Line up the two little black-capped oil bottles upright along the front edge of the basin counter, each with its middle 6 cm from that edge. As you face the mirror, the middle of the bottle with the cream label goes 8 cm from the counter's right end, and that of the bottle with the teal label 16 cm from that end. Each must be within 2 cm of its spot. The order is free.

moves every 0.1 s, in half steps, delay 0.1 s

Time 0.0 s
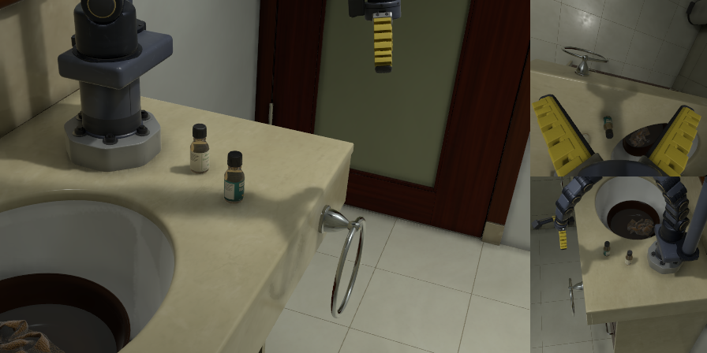C532 R548598486515597481482484403088e499525496

hold
R494504499500496500500
R484510500502488498496
R470518497503480496500
R458526497505470497497
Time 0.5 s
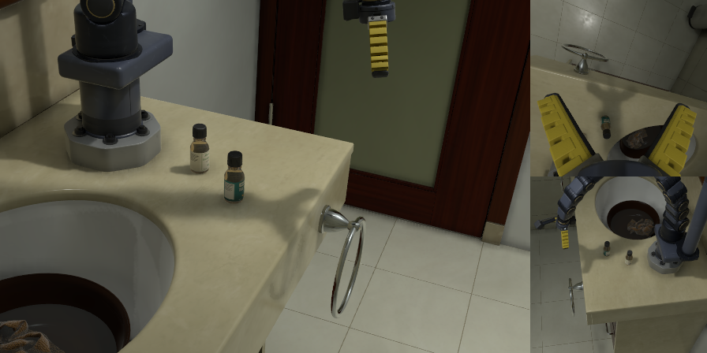C532 R545599486517597483488485402084e497525494

R450528496505466497500
R450528496505464495497
R448530498507464497500
R448530498507466497497
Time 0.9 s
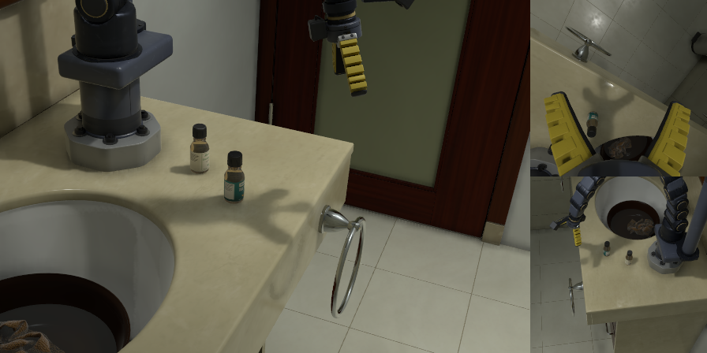C532 R533606486524597492516488402080e483529483

R450530496507466497500
R450530498507464497496
R452528497507464497500e450526468
R450528498506464499497e458520473
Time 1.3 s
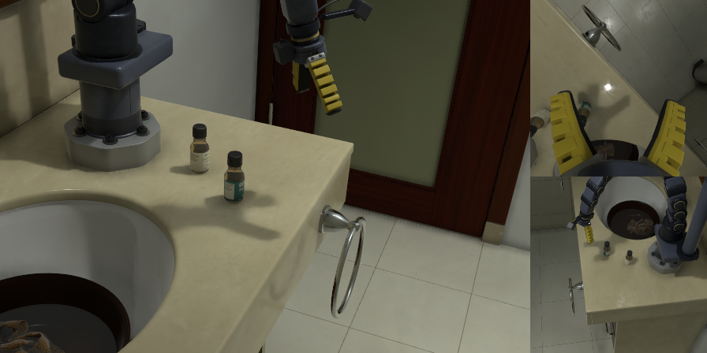C532 R522613485527596503541491409074e472535476

R450528496506466499500e460520473
R450530496506466499496e462522474
R450530498508464499500e466520474
R450528496508464499496e465522476
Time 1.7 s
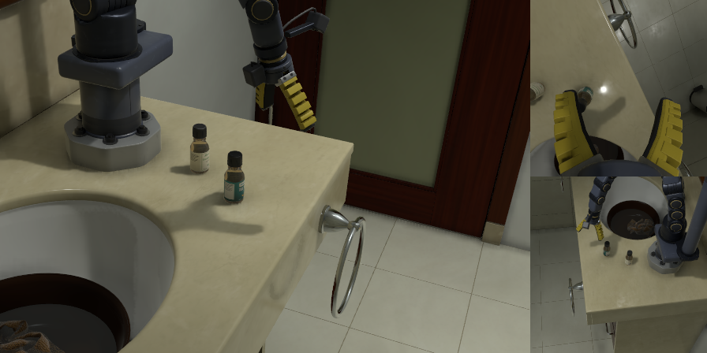C532 R511619485526596515564495423070e464539470

R450528494506464499500e465526476
R450530496506464501496e469526479
R452530499506464501500e477522480
R452528499506464501500e478522482
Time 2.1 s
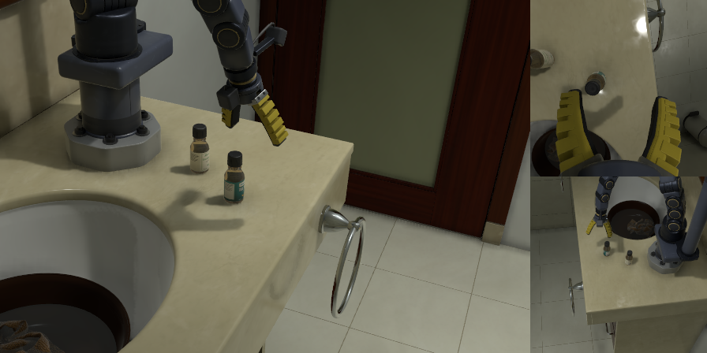C532 R500626484520595525582498443065e457544465

R458524497504470501500e480520485
R468518497504476501500e486516488
R480512499504486501500
R492504499502494502497
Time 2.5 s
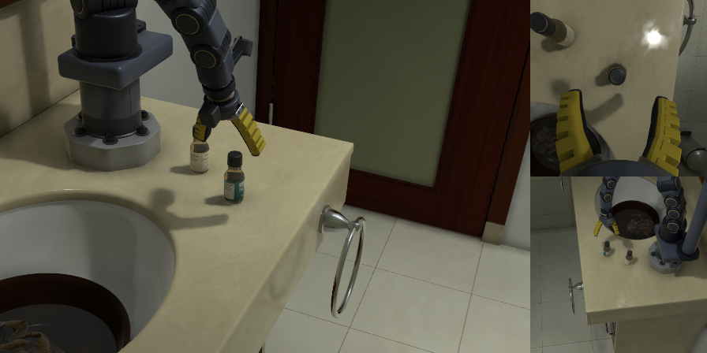C532 R493630483515594531591500458065e453548463

R498500500
hold
hold
hold
R502510502
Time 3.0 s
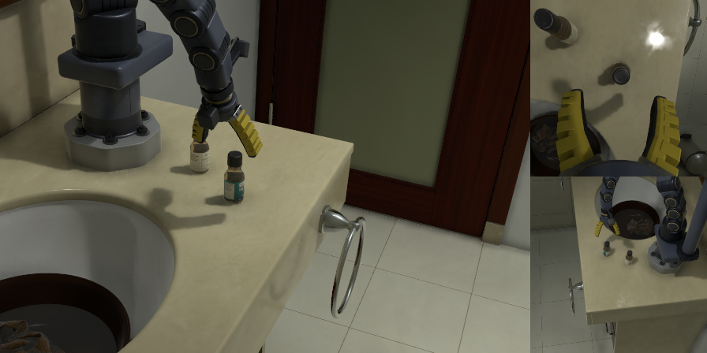C532 R493630483514594531591500459063e453548463

R503524507
R506542511
R510558516
R509566520
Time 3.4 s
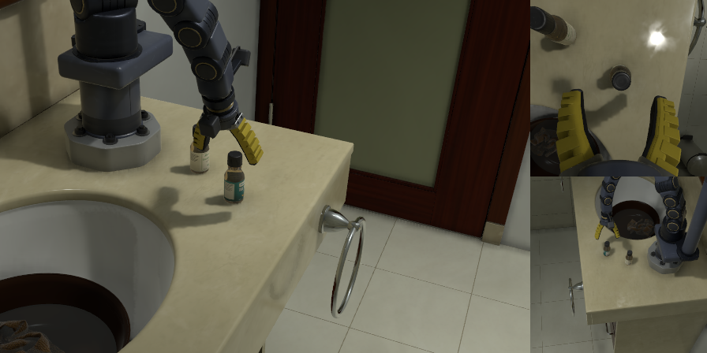C532 R494635485514594531591500459063e457551461

R511562518
R508548515
R505530509
R501514504
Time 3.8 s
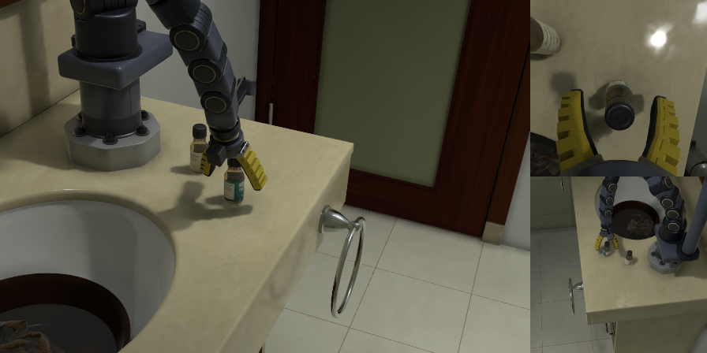C532 R496649489514594532591501459063e470560459

hold
hold
R500500500500500498460
R500500500500500498460
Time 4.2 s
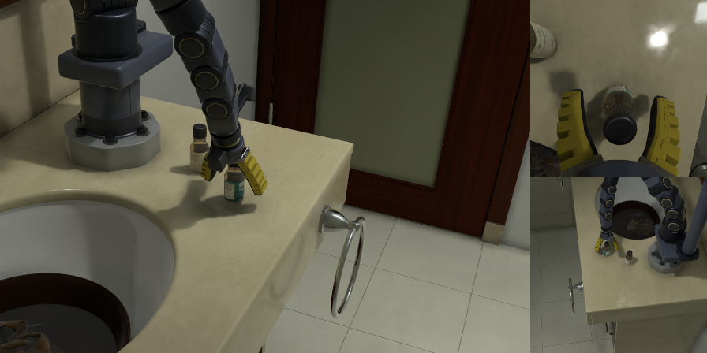C532 R496650489514594531591501459063e471560459

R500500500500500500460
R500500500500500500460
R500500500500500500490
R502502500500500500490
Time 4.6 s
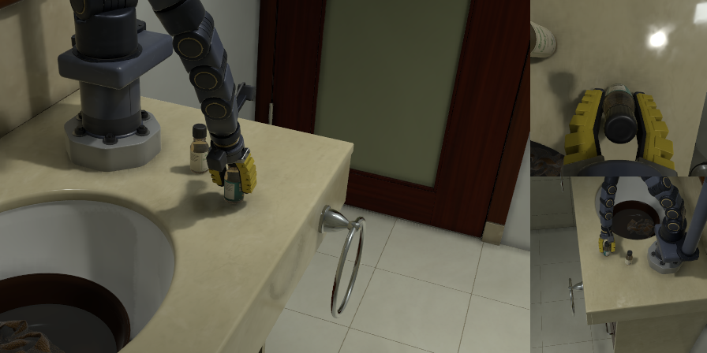C532 R496650489514594532591500459028e470560459

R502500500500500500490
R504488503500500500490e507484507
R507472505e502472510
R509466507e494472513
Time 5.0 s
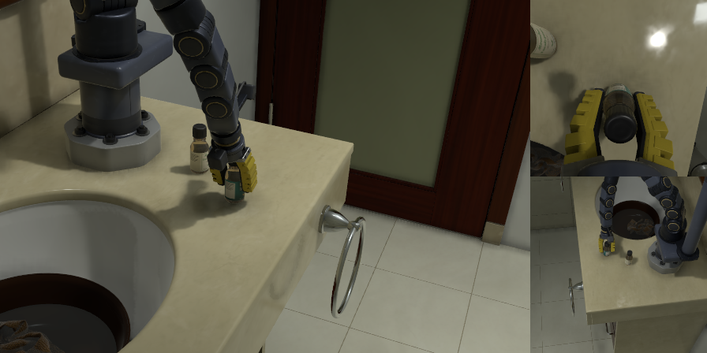C532 R497649489514594532591500459028e471559460

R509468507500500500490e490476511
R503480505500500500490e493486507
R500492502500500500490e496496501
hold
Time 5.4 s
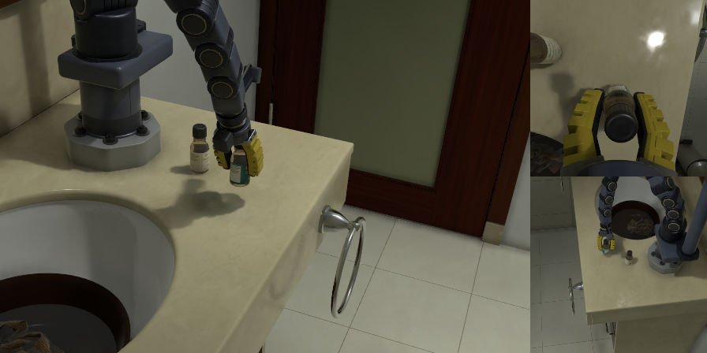C532 R498643490514594531591500459030e470554462

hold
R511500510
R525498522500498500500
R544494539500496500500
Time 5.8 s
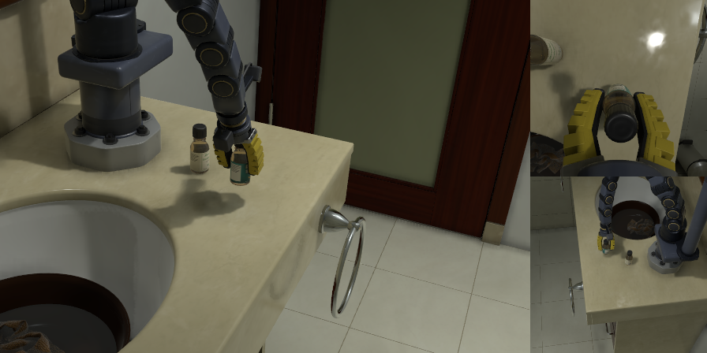C532 R499643491514594531591500458030e471554463

R562492554500496500490
R569494561500494500490
R567496561500494500490
R562508554
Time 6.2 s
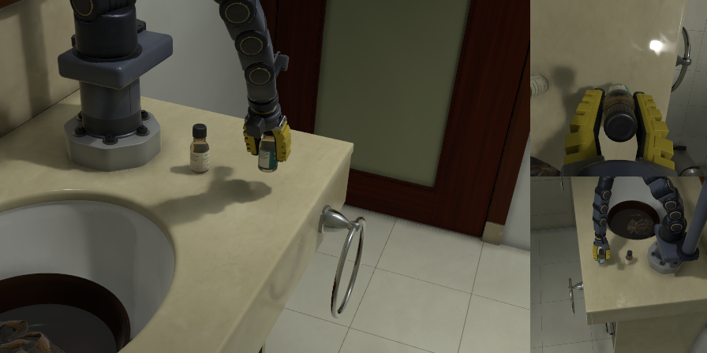C532 R511641502513594532592500462028e485553470

R551522547500498500500
R528532527
R509536505
R500530500e521520505
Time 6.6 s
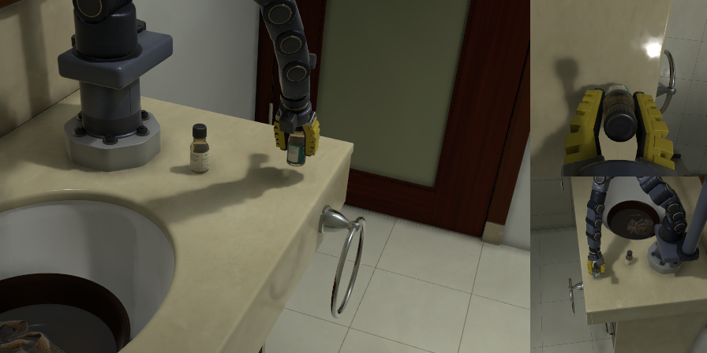C532 R522645512512594532593501464028e497557479

R498520500
R500508498
R500504500
hold
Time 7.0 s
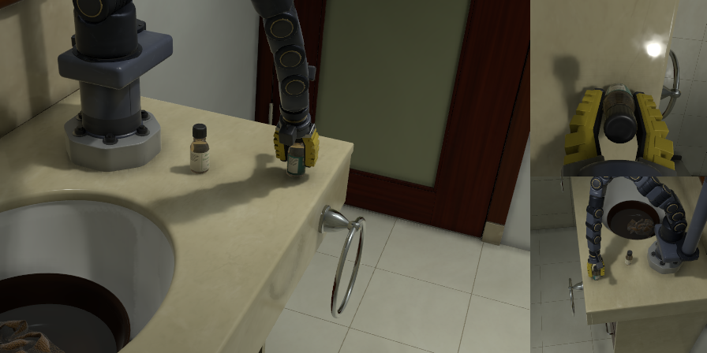C532 R522650511512594532593500464028e500560479

hold
R500500500
hold
hold
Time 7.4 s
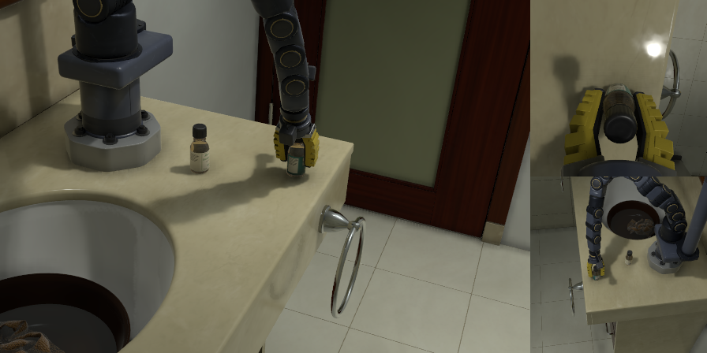C532 R522650511512594532593500464028e500560479

hold
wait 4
R500500500500500500532
hold
hold
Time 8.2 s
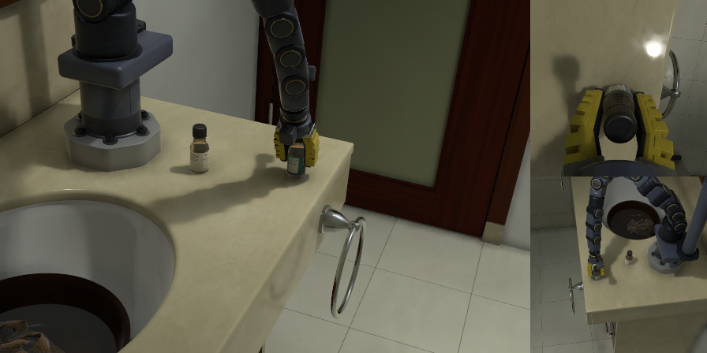C532 R522650511512594532593500464033e500560479

hold
R500498500
R499488496
R498472490
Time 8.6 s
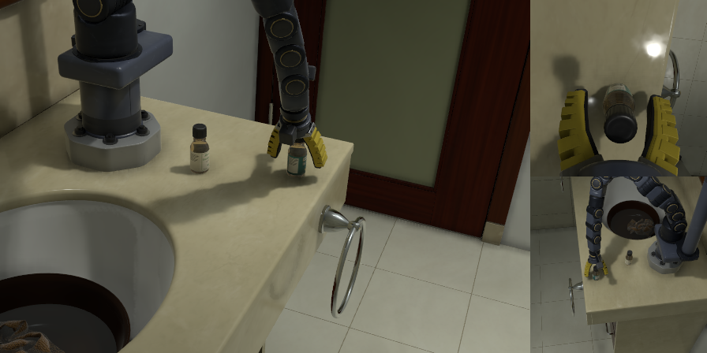C532 R522649511512594532593500464058e499559479

R495450483
R491432480500498500500
R483426477500492500500
R477432476502488498500e434462480
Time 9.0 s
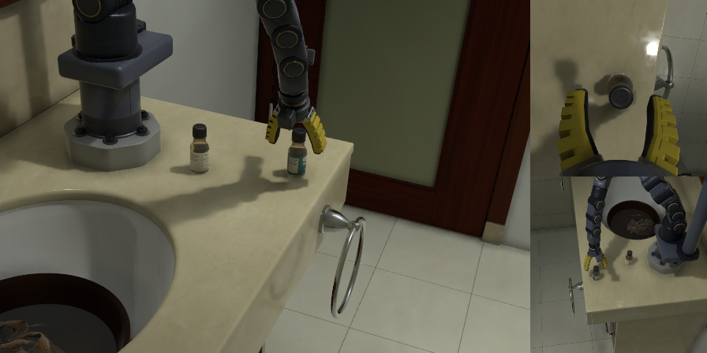C532 R520637508512594532594500465058e488550475

R468454483506480499500e445478479
R457478489508470499500e455494479
R455492491508466499500e465504480
R457500493508466499500e474506484
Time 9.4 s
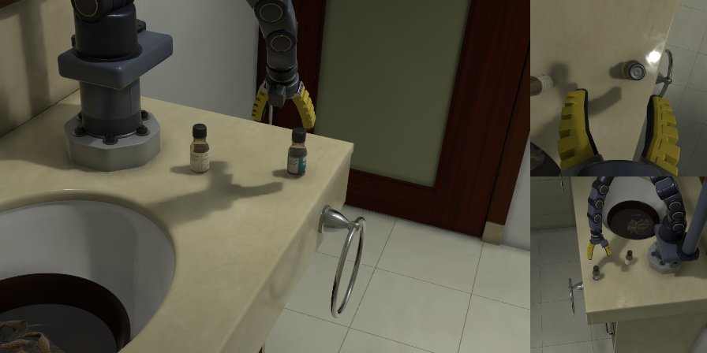C532 R513629505508593537598500479058e479547472

R456504495508468499500e482506485
R456506495508468499503e486506488
R456506495508466501500e490506488
R456506497508466501500e493506491
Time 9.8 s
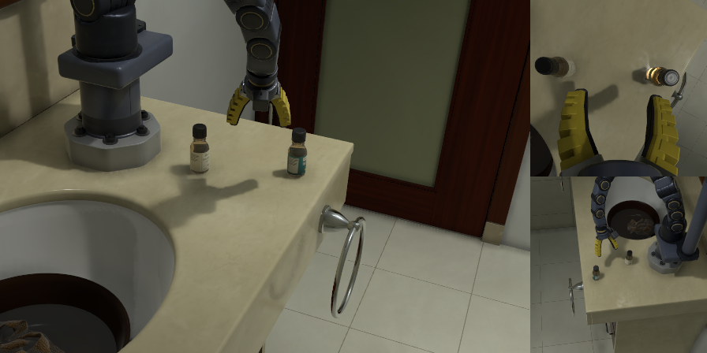C532 R502630503498590544600499507058e474549468

R456506497508466501500e493506491
R456506497508468503504e495506491
R456506497508468503500e495510493
R458506497508468503500e495512493
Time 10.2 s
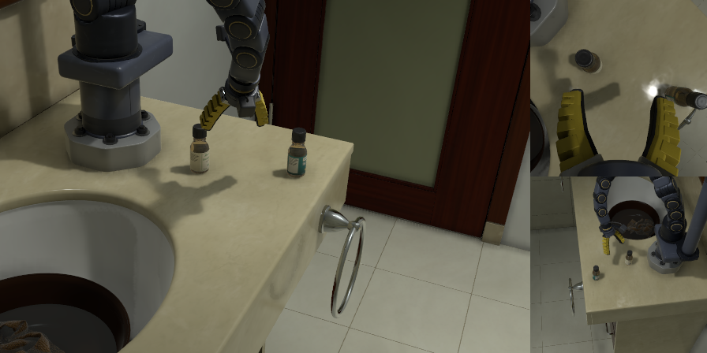C532 R494631502486588546596500529063e473550467

R466506497506474503500e497510495
R476504498504482503500e498506498
R488502498e500502498
R496500499502498502500
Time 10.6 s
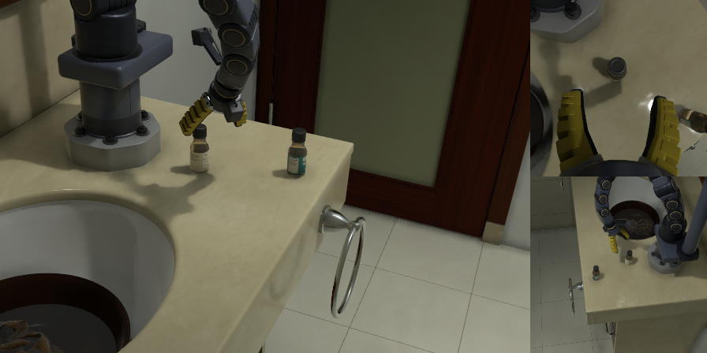C532 R487632502476585547589500547063e471552466

hold
R502500500500500500500
hold
R500500500
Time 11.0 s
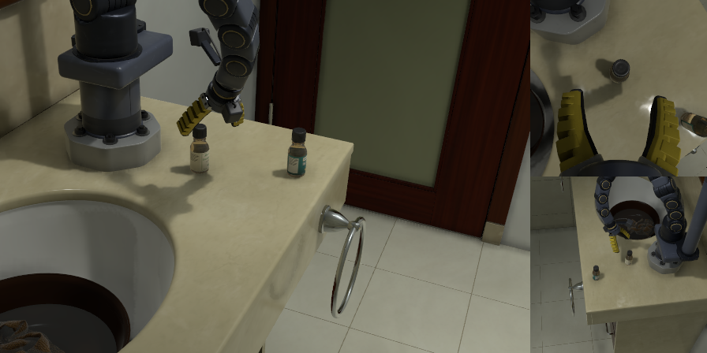C532 R486632502475585547588500547063e472552465

R497506504
R497514508
R491530517
R486548526
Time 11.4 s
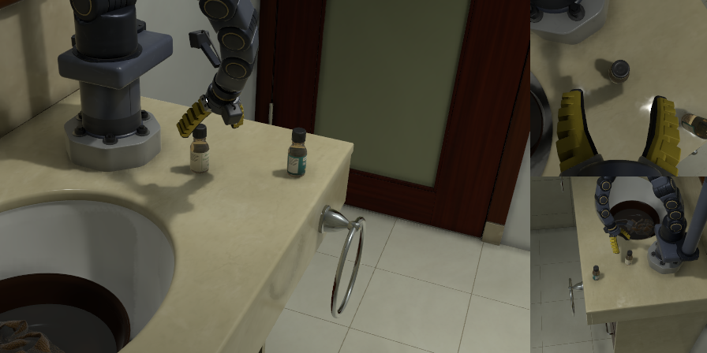C532 R486635503475585547588500547063e473554465

R485556532
R485560534
R486550526e543538507
R489532519
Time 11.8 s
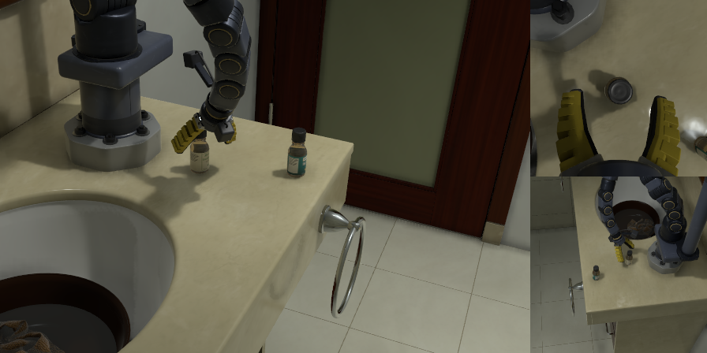C532 R483646509475585547588500547063e480562465

R494516511
R499506504
hold
R500500500500500500460
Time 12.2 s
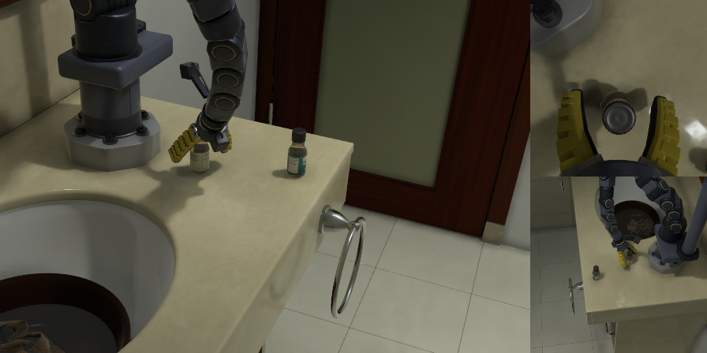C532 R481650512475585547588500547063e484566466

R500500500500500500460
R500500500500500500460
R500500500500500500460
R500500500500500500490
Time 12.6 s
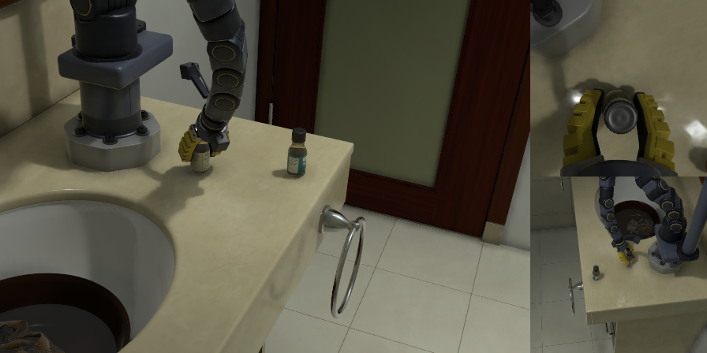C532 R481650512475585547588500547029e484566466

R498502500500500500490
R500498502500500500490
R504486503500498500490
R510472504
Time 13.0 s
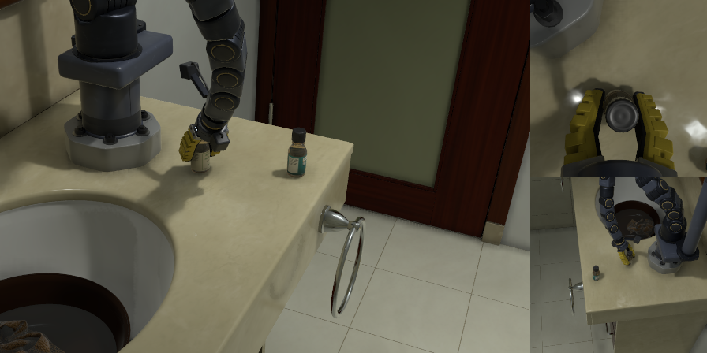C532 R482649512475585547588500547028e484564467

R512466504
R512468504
R506482501
R502494500
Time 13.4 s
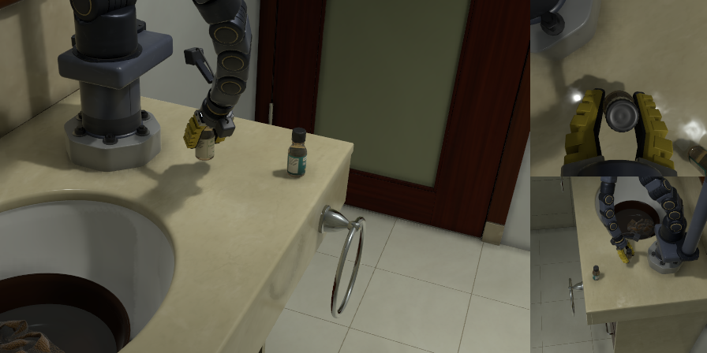C532 R483643512475585546588500548028e482560468

hold
hold
R512494504500498500500
R525488510500492500500
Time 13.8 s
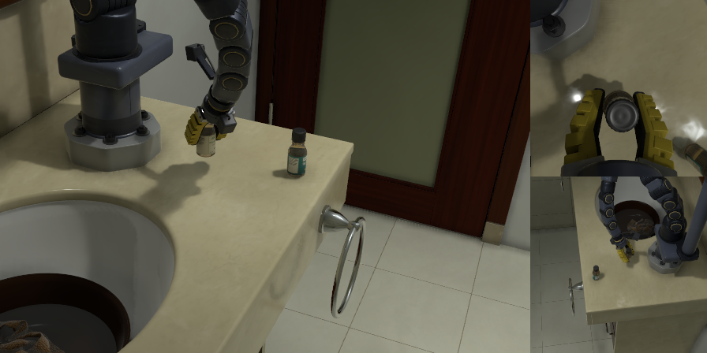C532 R485642513474585546588500548028e482559468

R548478518500482500500e539484532
R567470525500474500500e557478549
R582468529498470500500e575472566
R588472534500468500500e589472581
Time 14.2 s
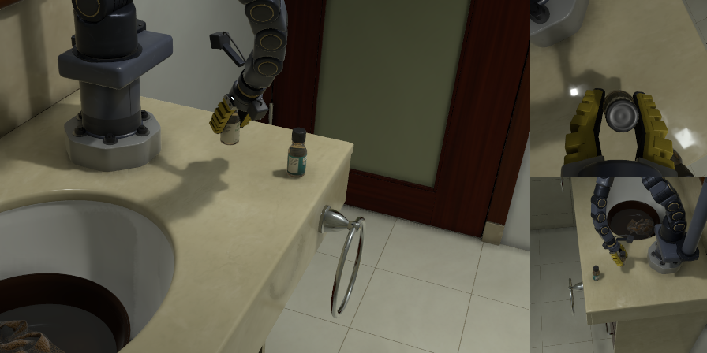C532 R496637517468585542580500561028e489556475

R591484537500466500500e595482590
R591496537500466500500e590498597
R587514536500468500500e587514603
R582532535500470498500e584528608
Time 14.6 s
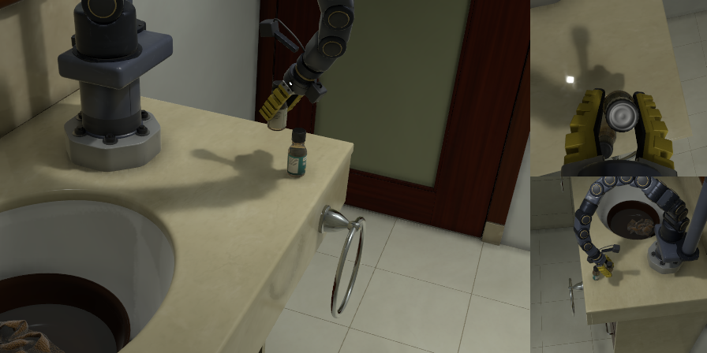C532 R518635525457584532560500580028e513554499

R570544529500474498500e571540600
R551550520498480498500
R527550510498488500500
R510544504
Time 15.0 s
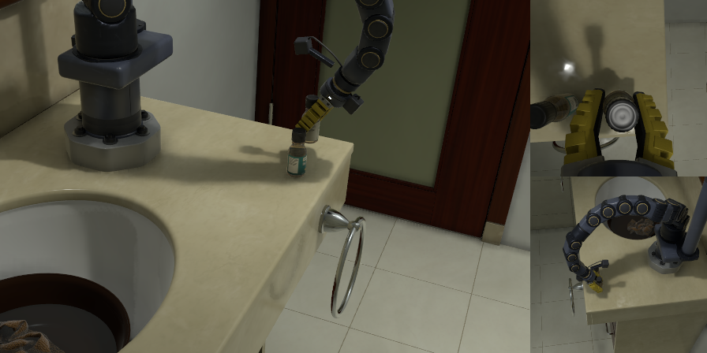C532 R529644530453585525548500588028e524561514

R500532500
R498520500
R500510500
R500504500
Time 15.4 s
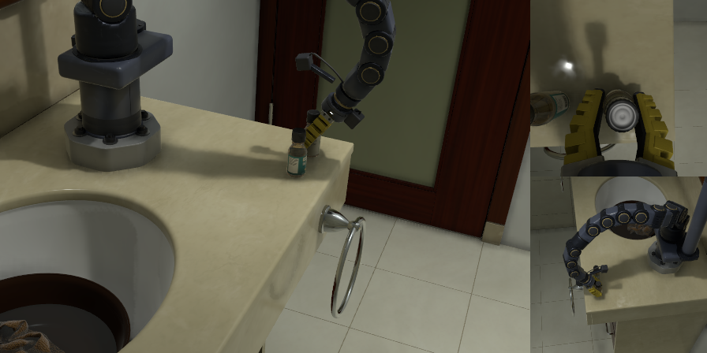C532 R529650530453585525547500588028e527567518

hold
hold
R500500500
hold
hold
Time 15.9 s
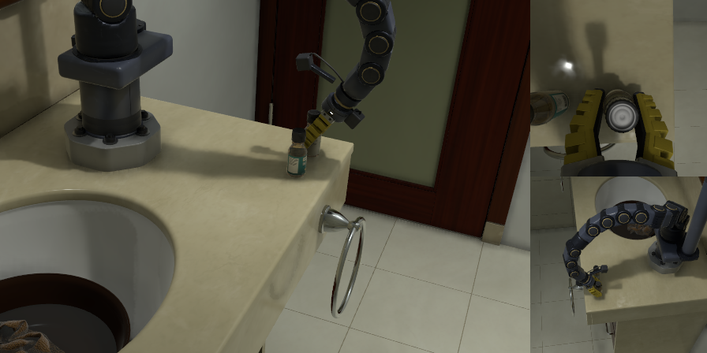C532 R530650530453585525547500588028e527567518

hold
R500500500500500500532
hold
hold
hold
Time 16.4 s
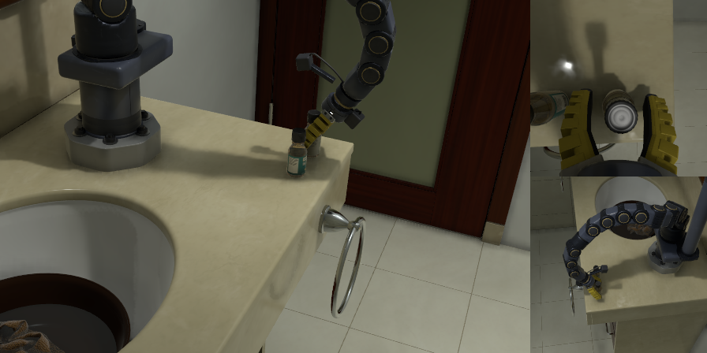C532 R530650530453585525547500588057e527567518

R502496498
R507486495
R516472490
R529452484
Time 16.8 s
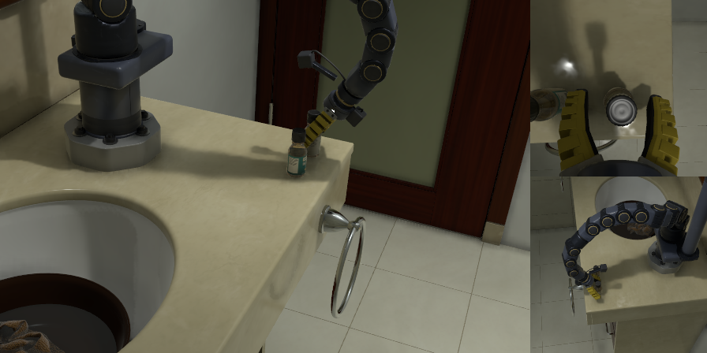C532 R530648529453585525547500588057e527566518

R535436481
R535426483
R535422483
R528420486
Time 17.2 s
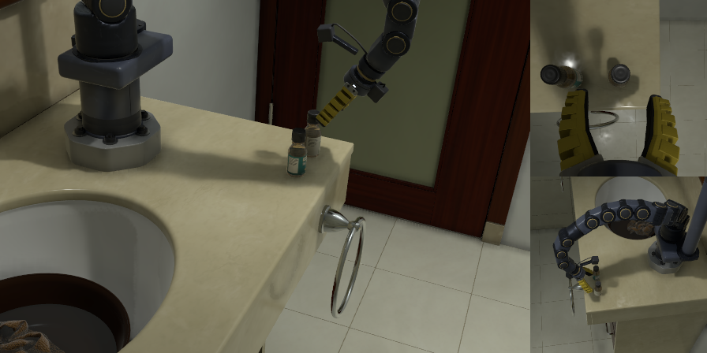C532 R539631525453585525547500588057e528556517

R522426489
R513444492
R507466497
R502486498
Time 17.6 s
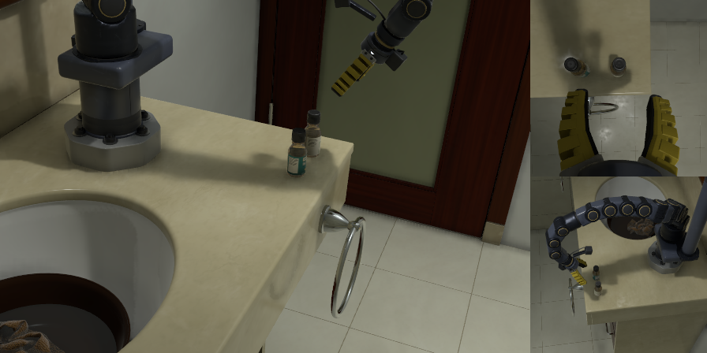C532 R542619523453585525547500588057e527550517

hold
hold
hold
hold
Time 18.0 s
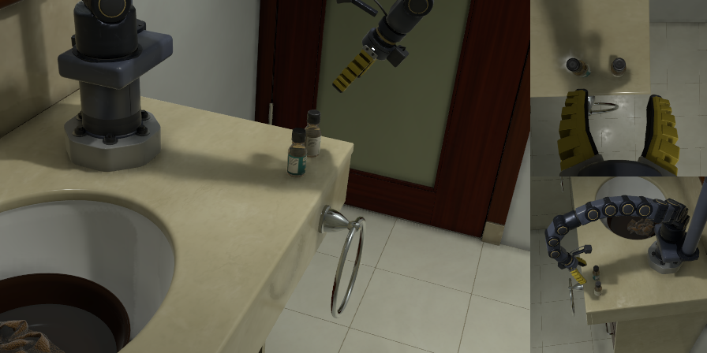C532 R542618523453585525547500588057e527549517

hold
hold
hold
hold
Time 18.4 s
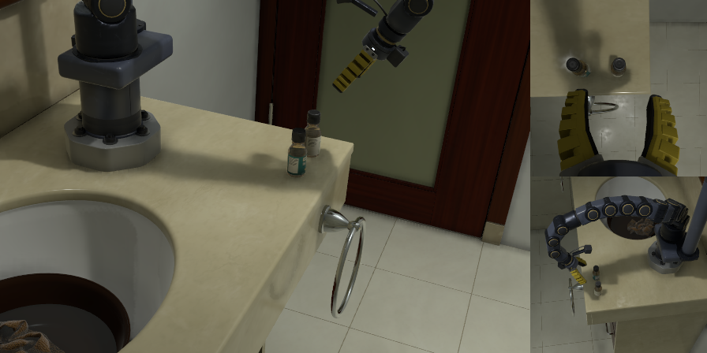C532 R542618523453585525547500588057e527549517

done
